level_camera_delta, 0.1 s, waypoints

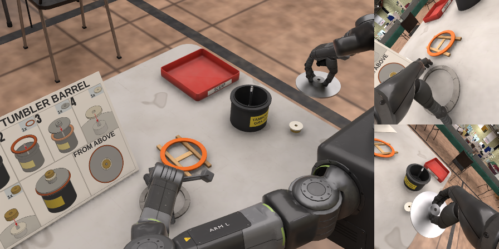R 389 889 1223, 0 100 1, -78 -1 63, 26, tips 14 24 124, 24 65 125, 6 65 126, -10 43 56, -22 42 51. L -47 1056 906, 0 100 2, 19 2 -98, 96, tips 16 33 110, 22 -126 110, 4 -126 112, -13 -125 110, -27 -113 96. Base. Camera 1062, 0 66 75, 100 -1 0

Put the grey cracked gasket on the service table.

R500500501499500500485t501518495i498490497m500491497r500500500l500500500 L500501500500500501500t500500499i500499499m500499499r500498497l498491491 B500500500
